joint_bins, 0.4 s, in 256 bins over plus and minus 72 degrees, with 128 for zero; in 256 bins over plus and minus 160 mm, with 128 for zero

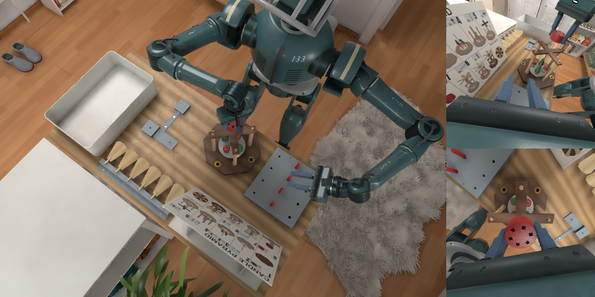R joints 100 26 -83 111 -77 97 36, 368 -49 1072, 0 0 -100, 78 -63 0, 55. L joints 84 76 -86 102 -35 58 -72, 454 228 1069, 14 -87 -47, -99 -17 1, 29. Torso joints 411. Base. Camera 801 152 2078, -31 -17 -94, -48 88 -1

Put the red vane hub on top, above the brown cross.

126 128 126 129 125 126 128 105 128 128 128 128 128 128 128 67 128 128 128 128
